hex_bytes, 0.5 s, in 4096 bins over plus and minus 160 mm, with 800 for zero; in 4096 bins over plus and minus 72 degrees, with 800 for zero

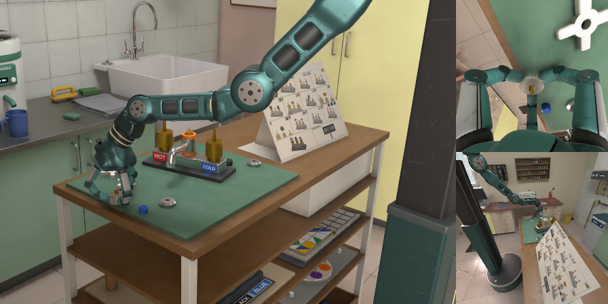R -250 552 1102, 0 100 0, 100 0 7, 33, tips 0 -25 136, 21 12 136, -21 12 136. Base. Camera 568, 1 35 94, 100 -4 0

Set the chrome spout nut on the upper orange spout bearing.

A339B6508803804721E268008237EB7D57EA7D38247EC7DD800800800
